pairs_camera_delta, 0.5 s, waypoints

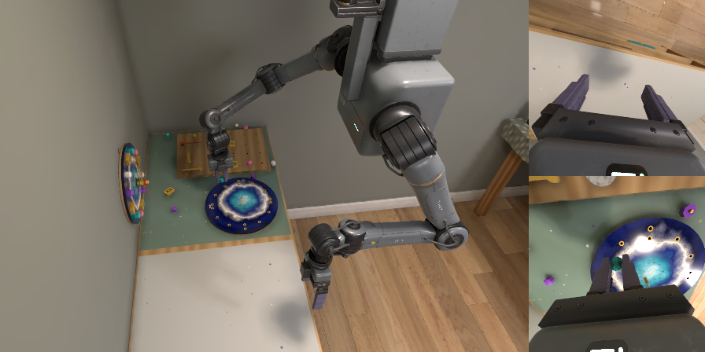R -176 9 1598, -2 70 71, 97 -17 19, 21. L 142 344 1159, -9 83 56, 23 56 -80, 94. Base. Camera 1233, 3 -70 -71

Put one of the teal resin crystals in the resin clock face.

R: position x=-26 y=+41 z=-11 rotation rx=+0.4 ry=-9.0 rz=-8.6 grip=-21 | L: position x=+0 y=+0 z=+0 rotation rx=+0.1 ry=+0.0 rz=+0.0
